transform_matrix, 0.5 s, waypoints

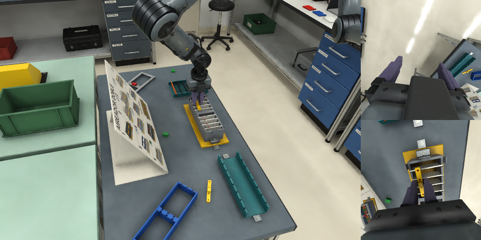R -73 -305 934, 0 0 -100, 33 95 0, 19. L 461 -53 1154, 0 0 -100, 0 -100 0, 94. Base. Camera 625 -867 1631, -61 42 -67, 55 83 1
right matrix: -0.945 0.327 0.001 -0.073 0.327 0.945 -0.001 -0.305 -0.002 -0.001 -1.000 0.934; gripper: 0.019
left matrix: 1.000 0.000 0.000 0.461 0.000 -1.000 0.000 -0.053 0.000 0.000 -1.000 1.154; gripper: 0.094
base: 0.000 0.000 0.000

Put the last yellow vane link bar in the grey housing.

right matrix: -0.930 0.368 0.000 -0.034 0.368 0.930 -0.002 -0.328 0.000 -0.002 -1.000 0.973; gripper: 0.024
